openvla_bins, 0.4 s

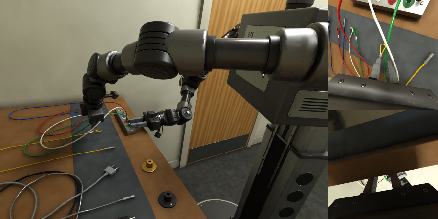R -151 65 846, -89 12 -44, 44 42 -79, 32. L -292 56 750, -29 65 71, 45 74 -50, 16. Base. Camera 1268, 8 -90 -43

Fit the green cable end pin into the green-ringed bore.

146 113 135 138 139 106 74 134 112 111 128 128 128 37 128 128 128
